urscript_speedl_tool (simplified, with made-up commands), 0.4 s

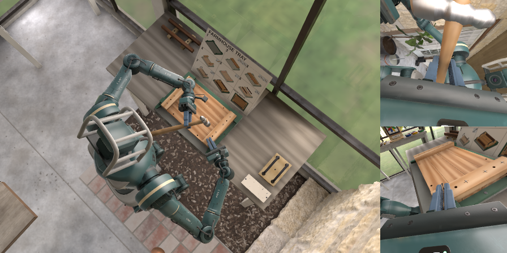R -3 1679 405, -40 29 87, 91 0 42, 5. L -105 1505 441, -2 -7 -100, -32 -95 7, 23. Base. Camera 1744, -6 96 28, 100 6 0

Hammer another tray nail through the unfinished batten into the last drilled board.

right: speedl(in_tool([0.005, 0.000, -0.002, 0.00, 0.00, 0.00]), a=5)
right: rq_move(226)
left: speedl(in_tool([0.000, 0.000, 0.000, 0.00, 0.00, 0.00]), a=5)
left: rq_move(253)
set_base([0.000, 0.000, 0.000])
